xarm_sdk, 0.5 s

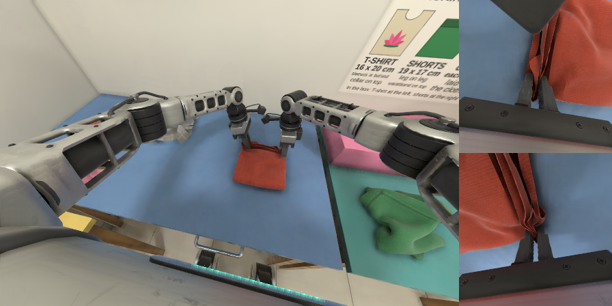R 528 -118 799, -12 -13 -98, 99 -7 -12, 9. L 536 26 801, -14 -37 -92, -99 7 12, 12. Base. Head 12 52. Camera 112 16 1277, 60 13 -79, 21 -98 0
right.set_servo_cartesian([527.7, -118.5, 799.5, -173.3, 7.7, 86.6])
right.set_gripper_position(66)
left.set_servo_cartesian([536.2, 25.9, 801.2, 172.7, -22.3, -91.4])
left.set_gripper_position(90)
base.move(0.0, 0.0, 0.0)
head.move(11.9, 52.0)

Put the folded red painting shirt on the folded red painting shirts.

right.set_servo_cartesian([520.4, -118.9, 826.5, -176.8, 8.2, 86.2])
right.set_gripper_position(63)
left.set_servo_cartesian([530.4, 27.6, 828.3, 176.6, -22.0, -93.0])
left.set_gripper_position(44)
base.move(-0.1, 0.0, 0.0)
